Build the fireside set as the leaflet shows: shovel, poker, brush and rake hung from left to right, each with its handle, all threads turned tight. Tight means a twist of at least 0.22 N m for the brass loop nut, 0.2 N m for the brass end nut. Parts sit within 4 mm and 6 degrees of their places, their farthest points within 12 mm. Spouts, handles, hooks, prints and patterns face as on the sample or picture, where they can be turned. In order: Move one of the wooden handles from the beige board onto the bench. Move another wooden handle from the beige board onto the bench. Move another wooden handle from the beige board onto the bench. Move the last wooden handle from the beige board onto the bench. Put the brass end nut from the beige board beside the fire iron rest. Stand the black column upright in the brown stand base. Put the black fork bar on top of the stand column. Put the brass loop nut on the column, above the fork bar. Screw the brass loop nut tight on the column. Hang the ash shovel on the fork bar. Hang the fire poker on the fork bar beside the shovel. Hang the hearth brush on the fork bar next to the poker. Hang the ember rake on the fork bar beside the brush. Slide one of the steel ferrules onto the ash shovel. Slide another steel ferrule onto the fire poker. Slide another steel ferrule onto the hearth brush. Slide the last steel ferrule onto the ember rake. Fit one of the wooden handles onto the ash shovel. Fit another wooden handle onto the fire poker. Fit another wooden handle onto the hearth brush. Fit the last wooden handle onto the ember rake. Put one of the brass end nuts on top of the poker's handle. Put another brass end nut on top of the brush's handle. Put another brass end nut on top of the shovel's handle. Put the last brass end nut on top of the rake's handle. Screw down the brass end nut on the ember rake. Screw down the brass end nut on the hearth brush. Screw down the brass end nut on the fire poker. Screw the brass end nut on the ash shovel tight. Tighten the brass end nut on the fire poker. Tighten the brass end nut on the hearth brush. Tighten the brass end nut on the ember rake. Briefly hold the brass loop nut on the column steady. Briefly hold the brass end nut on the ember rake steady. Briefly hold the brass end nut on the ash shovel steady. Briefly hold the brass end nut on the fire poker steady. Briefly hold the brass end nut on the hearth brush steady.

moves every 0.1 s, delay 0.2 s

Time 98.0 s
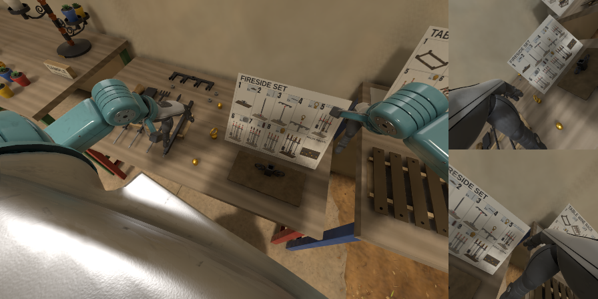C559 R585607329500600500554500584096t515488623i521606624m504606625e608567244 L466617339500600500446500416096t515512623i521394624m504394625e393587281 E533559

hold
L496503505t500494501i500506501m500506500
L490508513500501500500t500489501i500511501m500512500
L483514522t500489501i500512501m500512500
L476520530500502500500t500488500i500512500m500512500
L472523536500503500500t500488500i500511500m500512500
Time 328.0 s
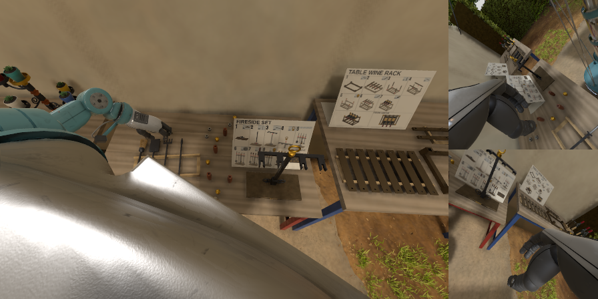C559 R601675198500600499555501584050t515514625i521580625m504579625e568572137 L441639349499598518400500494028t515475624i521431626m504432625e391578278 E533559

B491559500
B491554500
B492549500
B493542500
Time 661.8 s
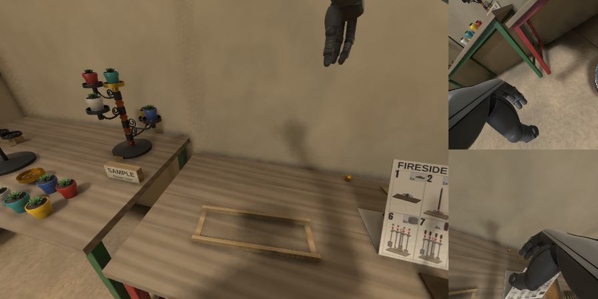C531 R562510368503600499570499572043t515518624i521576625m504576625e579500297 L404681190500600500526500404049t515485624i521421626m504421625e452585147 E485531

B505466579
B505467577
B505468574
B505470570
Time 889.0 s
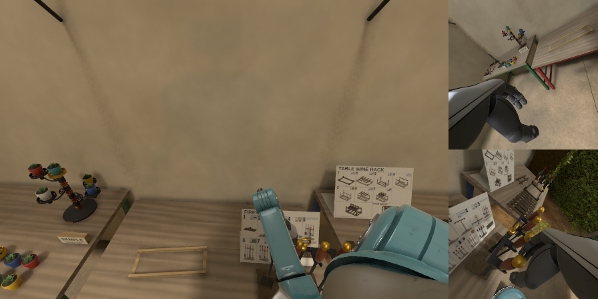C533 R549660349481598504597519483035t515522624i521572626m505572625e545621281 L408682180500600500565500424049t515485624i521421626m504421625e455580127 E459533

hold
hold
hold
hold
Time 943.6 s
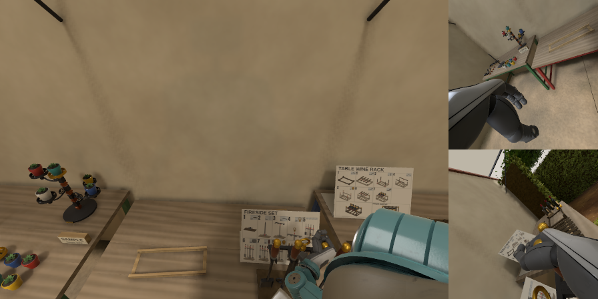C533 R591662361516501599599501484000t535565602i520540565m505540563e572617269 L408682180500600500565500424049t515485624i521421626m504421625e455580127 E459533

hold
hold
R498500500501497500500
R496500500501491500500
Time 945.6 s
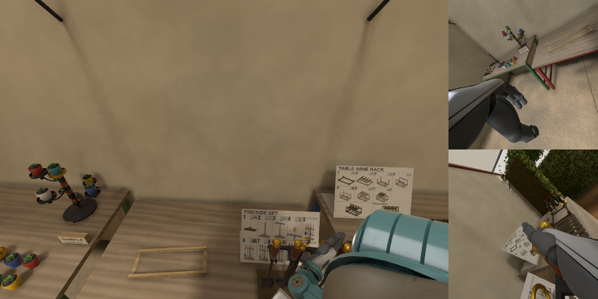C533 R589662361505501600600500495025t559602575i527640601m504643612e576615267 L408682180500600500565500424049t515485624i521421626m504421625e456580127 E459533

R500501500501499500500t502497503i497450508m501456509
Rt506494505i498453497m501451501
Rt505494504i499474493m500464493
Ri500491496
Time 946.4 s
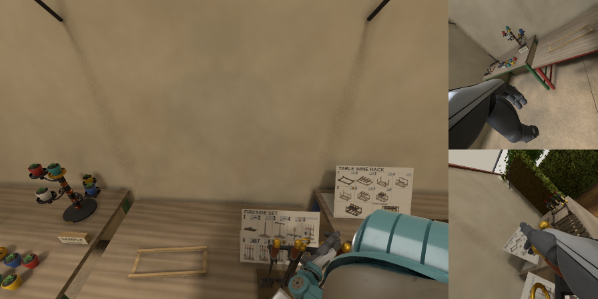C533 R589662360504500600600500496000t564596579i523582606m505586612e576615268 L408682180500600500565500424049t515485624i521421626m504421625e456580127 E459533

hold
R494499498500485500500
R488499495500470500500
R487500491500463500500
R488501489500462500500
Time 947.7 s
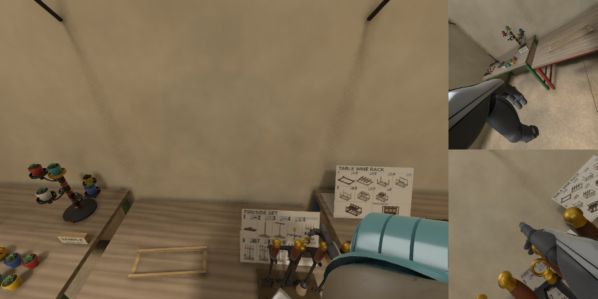C533 R576662351413501549549500587000t565596580i523581605m505584611e598600282 L408682180500600500565500424049t515485624i521421626m504421625e455580127 E459533

R500500500
hold
hold
hold
R499500500
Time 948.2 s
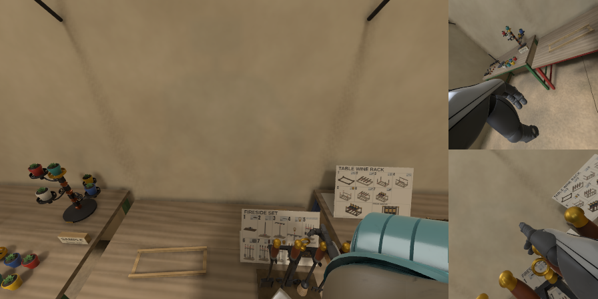C533 R576662351413501549549500587000t565596580i523581605m505584611e598600282 L408682180500600500565500424049t515485624i521421626m504421625e455580127 E459533

hold
hold
hold
hold
hold
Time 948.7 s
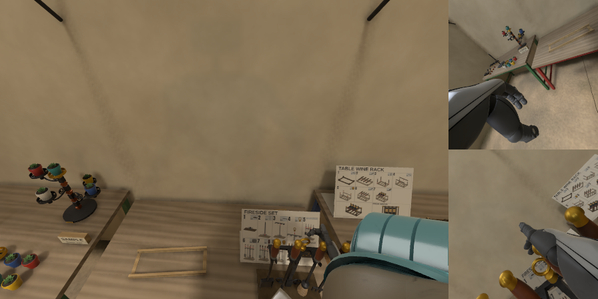C533 R576662351413501549549500587000t565596580i523581605m505584611e598600282 L408682180500600500565500424049t515485624i521421626m504421625e456580127 E459533

Rt499500500i500502502
Rt498502499i500517508m500509505
Rt495505497i502540506m500532509
Rt494506497i502548497m500550502
Rt494505496i502537489m500551489
R500501500t497503498i501519489m500533485
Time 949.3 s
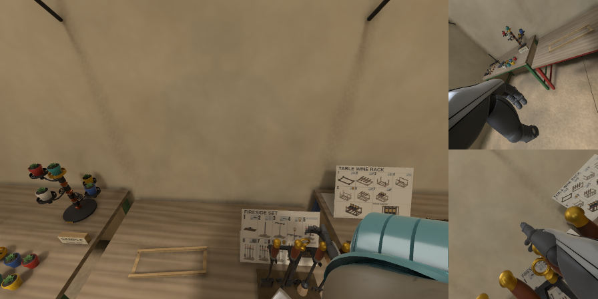C533 R576662351413501549549500587000t562599578i525611614m505607621e598600282 L408682180500600500565500424049t515485624i521421626m504421625e456580127 E459533

Rt496503499i501509492m500517487
Rt498500501i500497502m500505495
Rt500494506i498457518m500478515
Rt499484515i495413500m500420517
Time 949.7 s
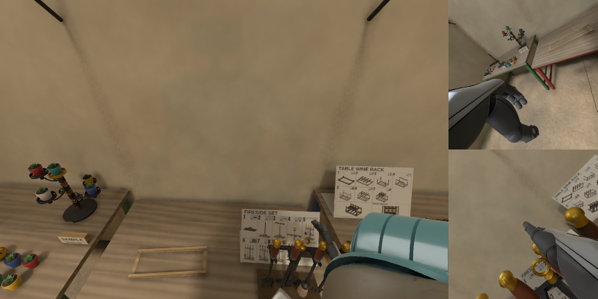C533 R576662351413501549549500587028t559602575i526639601m505651605e598600282 L408682180500600500565500424049t515485624i521421626m504421625e456580127 E459533

Rt491474521i495415462m500394478
Rt477472519i498452448m501422441
Rt481477514i499488464
Rt488488505i500499487
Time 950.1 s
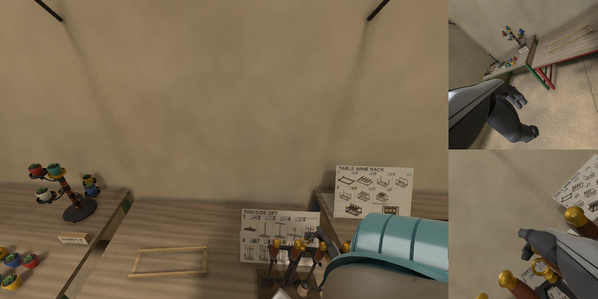C533 R576663351413501549549500587000t552583594i521545588m505552606e598600282 L408682180500600500565500424049t515485624i521421626m504421625e456580127 E459533

Rt495495502i500500493m500500493
Rt498498500i500501493
Ri500502494
Ri500503493m500501498
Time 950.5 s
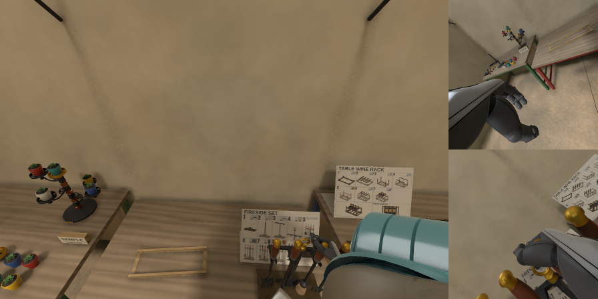C533 R576662351413501549549500587000t535566602i521540568m506540565e597600282 L408682180500600500565500424049t515485624i521421626m504421625e456580127 E459533

Rt500500499
R501500502500505500500t499500499i500504493
R503500505500515500500i500504493
R504500507501523500500i501505493e499503483
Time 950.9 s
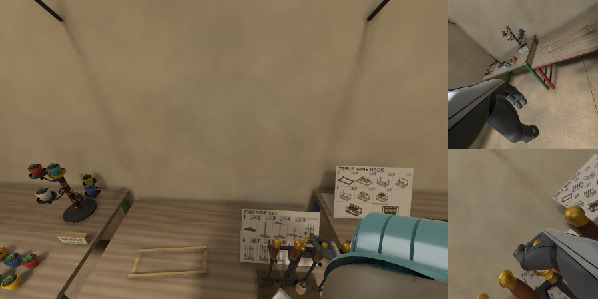C533 R576662351413501550550500587000t535565602i520540567m506540564e598600282 L408682180500600500565500424049t515485624i521421626m504421625e456580127 E459533

R505500508500525500500i501505492e495506481
R506500508500526500500m499502500e490510480
R507500507500526500500i501506492
R507500506500526500500i501507493
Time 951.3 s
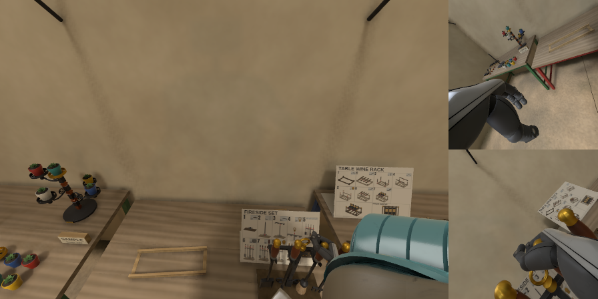C533 R578663355433501574574500567000t535565602i520539566m506540563e597601276 L408682180500600500565500424049t515485624i521421626m504421625e456580127 E459533

R507500506500526500500m500502500
R508500506501526500500i502508494
R508500505501526500500i502509494
R509500504500526500500
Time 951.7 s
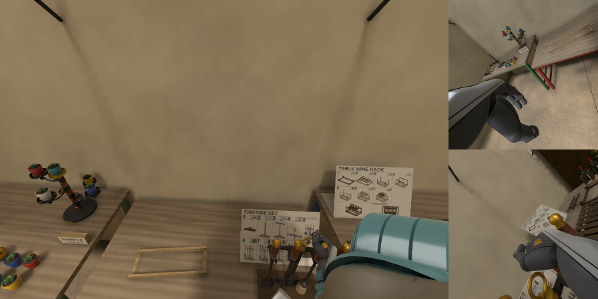C533 R583662359465500594594500535000t535564602i520539564m505540564e590607268 L408682180500600500565500424049t515485624i521421626m504421625e455580127 E459533

R509500503500527500500i501510494
R510500502500527500500
R510500501500527500500i502510495
R507501500500522499500e476510515
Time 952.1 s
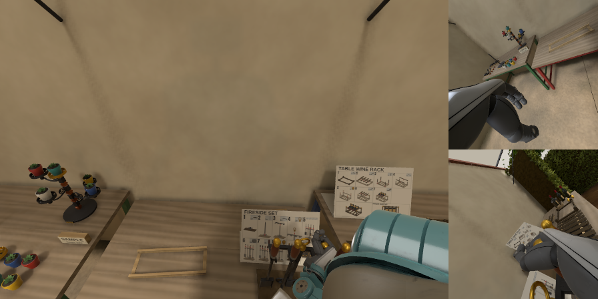C533 R588662361501500600600500499000t535565602i520539564m505540564e578614266 L408682180500600500565500424049t515485624i521421626m504421625e455580127 E459533

Ri502510496e488505511
R501500500
R500500500501502500500
hold
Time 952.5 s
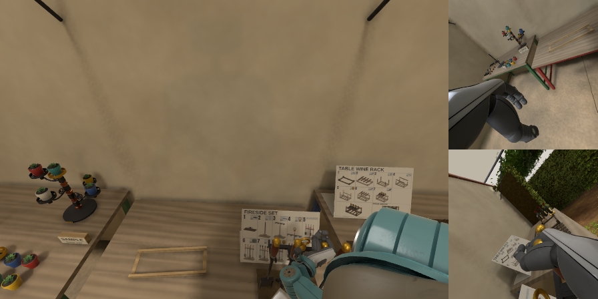C533 R592663361523501597597500477000t535565602i520539563m505540564e569618270 L408682180500600500565500424049t515485624i521421626m504421625e456580127 E459533

R498500500501497500500
R495500500501490500500i502510496
R493500500501484500500
R493500499501482500500m500501499
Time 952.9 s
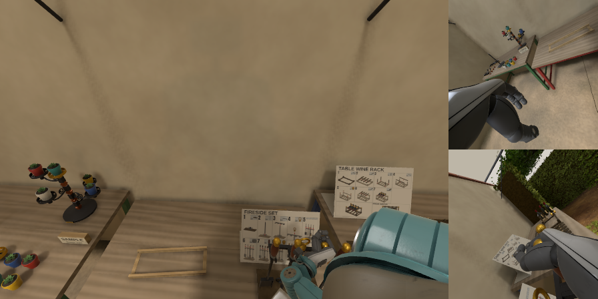C533 R591662361520501598598500480000t535565602i520540564m505540564e570618270 L408682180500600500565500424049t515485624i521421626m504421625e456580127 E459533

R493500499501482500500i501509495m500501498
R493500499500481500500
R493500498500481500500i501509494
R493500497500481501500
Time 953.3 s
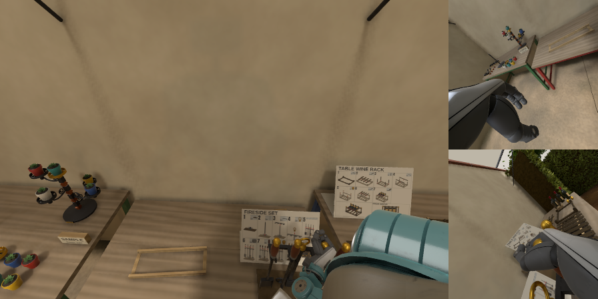C533 R587662361494500600600500506000t535565602i520541566m506541565e578614267 L408682180500600500565500424049t515485624i521421626m504421625e455580127 E459533

R495500497500485501500m500500498
hold
Ri502508493m500500498
R499500500
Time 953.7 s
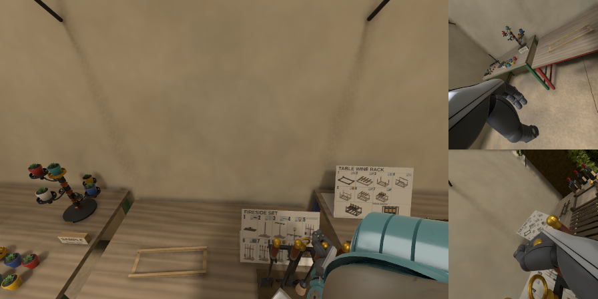C533 R584662359471500596596500529000t535565602i520541566m506541564e586609266 L408682180500600500565500424049t515485624i521421626m504421625e455580127 E459533

hold
hold
Rt502502500i500500502m500500501
Rt512509497i501505528m500498517
Rt521520490i504542552m499522553
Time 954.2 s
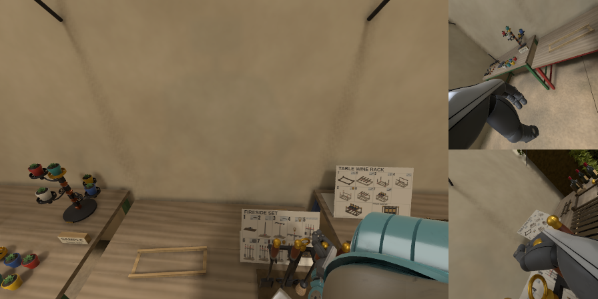C533 R584662359470500596596500530000t535565602i520540565m506540564e587609266 L408682180500600500565500424049t515485624i521421626m504421625e455580127 E459533

R500501500500500500500t520529480i507593534m499579556
Rt510530475i505596501m499611519
Rt500522479m500589485
Rt494513488m500540477
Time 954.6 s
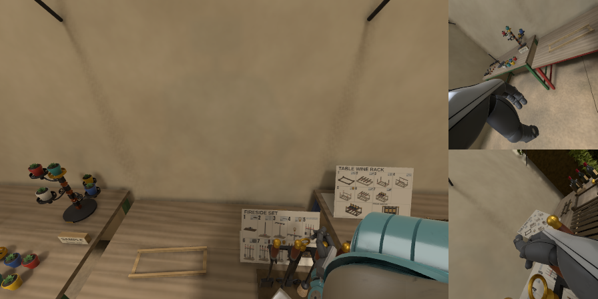C533 R584663359470500596596500530000t556582594i523582620m505563619e587609267 L408682180500600500565500424049t515485624i521421626m504421625e456580127 E459533

Rt496503497i500501498m500509491
Rt501499501i499483511m500492505
Rt502498502i498459514m500467515
Rt506494505i497449504m500446510
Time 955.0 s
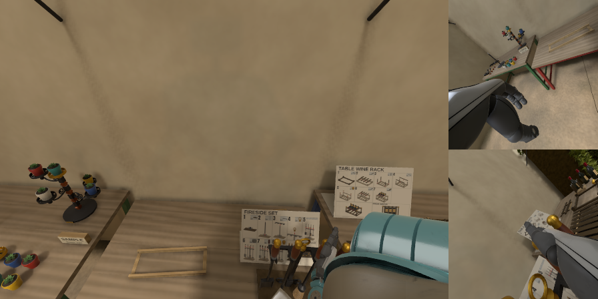C533 R584663359471501596596500529027t557604574i526641599m504650605e586609267 L408682180500600500565500424049t515485624i521421626m504421625e456580127 E459533

Rt506494504i498460495m500450500
Ri499481494m500471494
Ri500493496
Rt501498501m500495496
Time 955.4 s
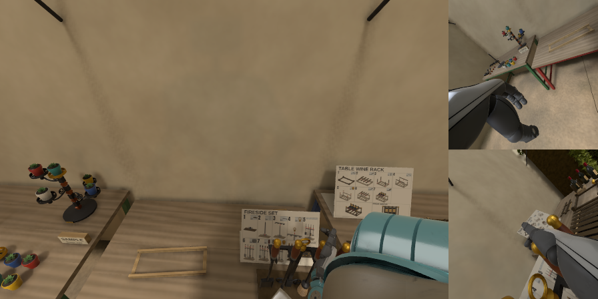C533 R584663359471500596596500529000t562599578i523587609m504597617e586609267 L408682180500600500565500424049t515485624i521421626m504421625e456580127 E459533

hold
hold
hold
hold
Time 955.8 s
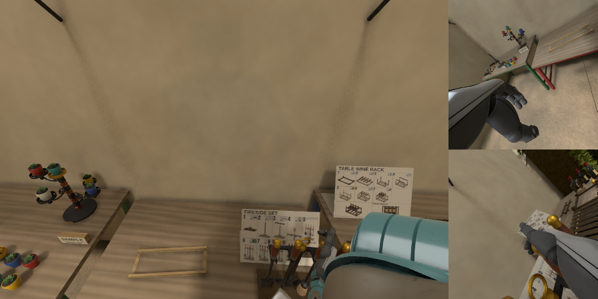C533 R584663359470500596596500530000t564596580i523580605m505584611e586609267 L408682180500600500565500424049t515485624i521421626m504421625e456580127 E459533

R499491497
R498481495
R499470496e518484485
R501463498501498500500
R507468497501492500500
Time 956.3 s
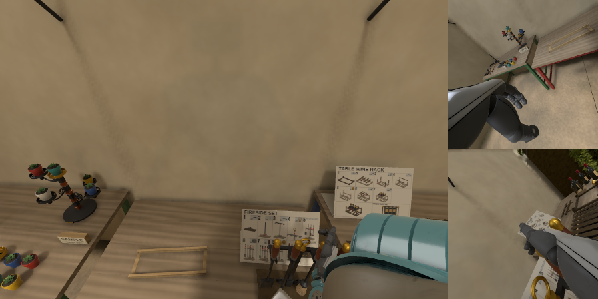C533 R583659358470501596596500530000t564595580i523580605m505584611e589607263 L408682180500600500565500424049t515485624i521421626m504421625e456580127 E459533

R513481494500486500500
R517491494500482500500
R518497494500481500500
R517500494500481500500
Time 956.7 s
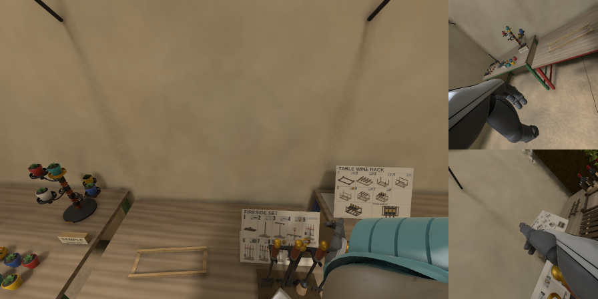C533 R585647356461501592592500539000t564595580i523580605m505584611e600597260 L408682180500600500565500424049t515485624i521421626m504421625e456580127 E459533

R517500494500481500500
R517500494501481500500
R516503494501482500500
R511513496500487501500
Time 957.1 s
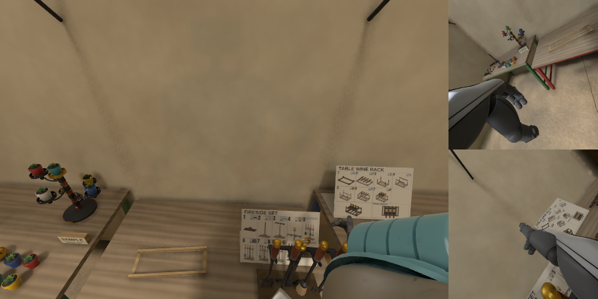C533 R592646353437501577577500563000t564595580i523580605m505584611e609587268 L408682180500600500565500424049t515485624i521421626m504421625e455580127 E459533

R507525498499492501500
R503530500500497500500
R500530501
R499524503
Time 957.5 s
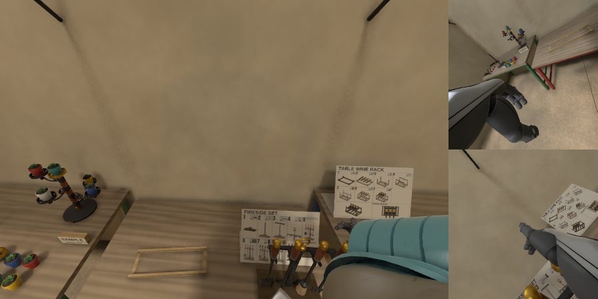C533 R596651351422500563563500578000t564595580i523580605m505584611e607590276 L408682180500600500565500424049t515485624i521421626m504421625e455580127 E459533

R499517505
R500509504
hold
hold
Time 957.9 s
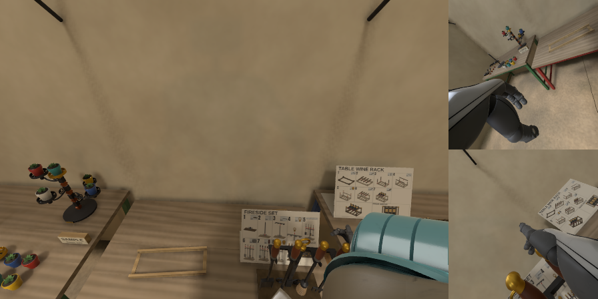C533 R596661352422500562562500578000t564595580i523580605m505584611e596602281 L408682180500600500565500424049t515485624i521421626m504421625e455580127 E459533

hold
hold
hold
Rt499501499i500507504m500503503
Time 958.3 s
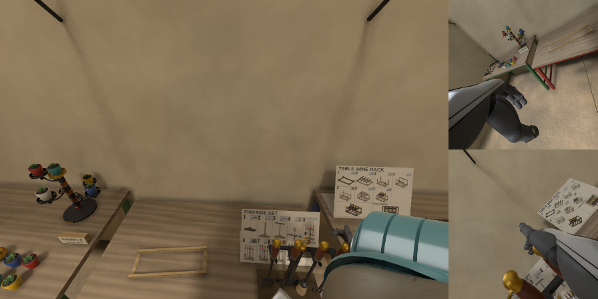C533 R596662352422500563563500578000t564595580i523580605m505584611e594603282 L408682180500600500565500424049t515485624i521421626m504421625e455580127 E459533

Rt497504498i501528509m500520509
Rt499504496i502547503m500545506
Rt496505497i503547491m500552496
Rt495504498i502530486m500541486
Ri501515488m500523486
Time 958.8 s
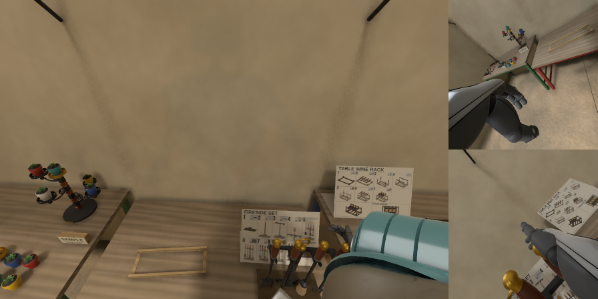C533 R596662352422500563563500578005t563599577i525620613m504619621e594603282 L408682180500600500565500424049t515485624i521421626m504421625e455580127 E459533

Ri500504496m500509493
R499501500t503498501i500484510m500494504
Rt501490510i497433516m500446521
Rt494479519i495407483m501401497
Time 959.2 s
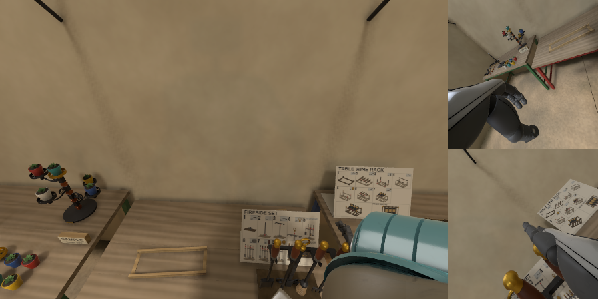C533 R596662352422501563563500578028t559601576i526640600m504650606e595603282 L408683180500600500565500424049t515485624i521421626m504421625e456580127 E459533

Rt480471522i495427452m501406455
Rt477475516i498469451m499448440
Rt482484508
Rt492493502
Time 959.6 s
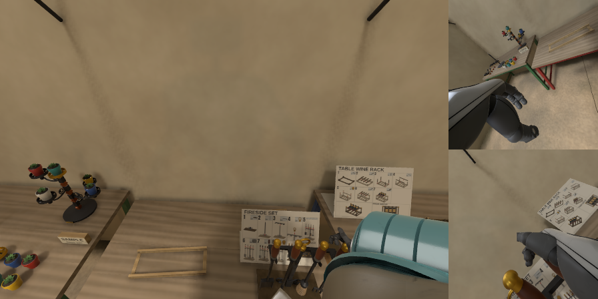C533 R596662352422500563563500578000t548577598i521542578m505543589e595603281 L408682180500600500565500424049t515485624i521421626m504421625e455580127 E459533

Rt497496502i500502495m500501496
Rt499498500i500503494m500500498
R501500500500501500500m501501498
R503500503500509500500i500503493m501501498
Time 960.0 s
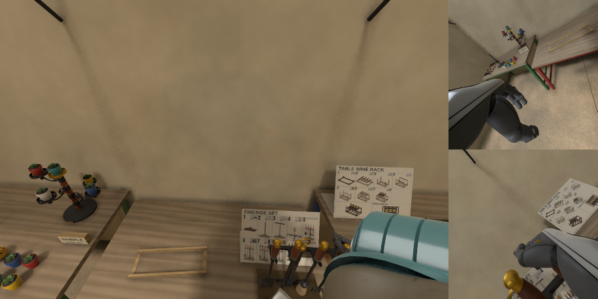C533 R596662352422500563563500578000t535566603i521540568m505540565e595603281 L408682180500600500565500424049t515485624i521421626m504421625e456580127 E459533

R505500506500518500500
R506500506500523500500i500504493
R506500506500524500500i500504493m500501499
R507500506500524500500i500505492
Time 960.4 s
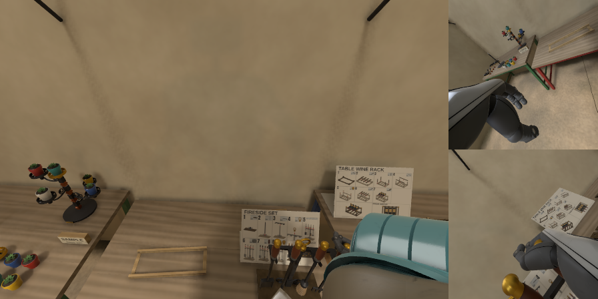C533 R598662355434500575575500566000t535565602i520540567m506540564e596602278 L408682180500600500565500424049t515485624i521421626m504421625e455580127 E459533

R507500506500524500500m499501499e490509486
R507501505500524500500
R507501504500524500500i501507493
R508501504500524499500m500502500
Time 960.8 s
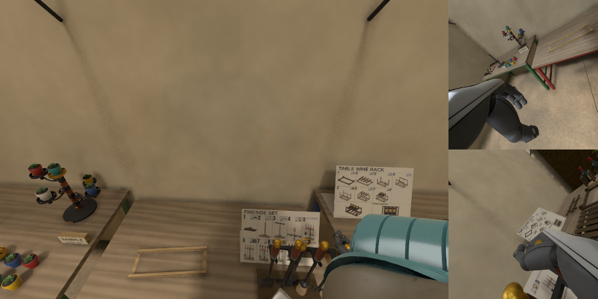C533 R602662358464500593593501536000t535565603i520539565m505540563e594604270 L408682180500600500565500424049t515485624i521421626m504421625e455580127 E459533

R508500504500525499500i501508494
R509500503501525500500
R509501502501525500500i501509495
R509501500501525499500i501509495m500501500
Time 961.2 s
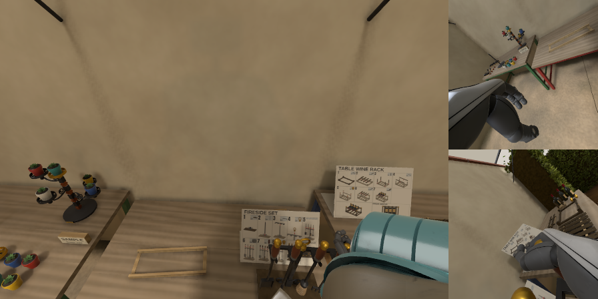C533 R607662359497501600600500503000t535565603i520539564m505540563e586610266 L408682180500600500565500424049t515485624i521421626m504421625e456580127 E459533

R508501500500524499500i501510495
R505501500500516500500
Ri501509496m500501501
hold
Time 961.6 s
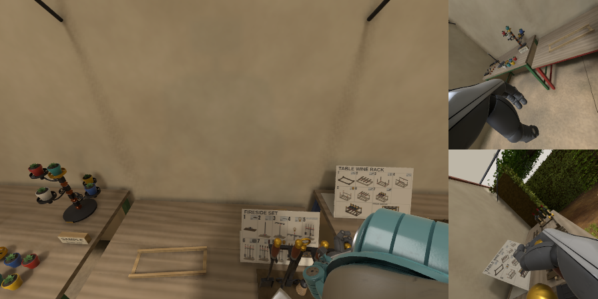C533 R612662359529501596596500471000t535565603i520539563m505540563e575616270 L408682180500600500565500424049t515485624i521421626m504421625e456580127 E459533

hold
R497501501501496499500i501509497
R495501501501490499500
R494501500502487499500
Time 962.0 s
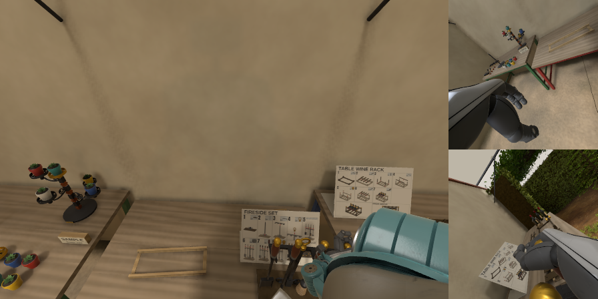C533 R612662359530502595595501470000t535565602i520540563m505541564e573616271 L408682180500600500565500424049t515485624i521421626m504421625e456580127 E459533

R494501500502487500500
R496501500501491500500m500500499
hold
hold
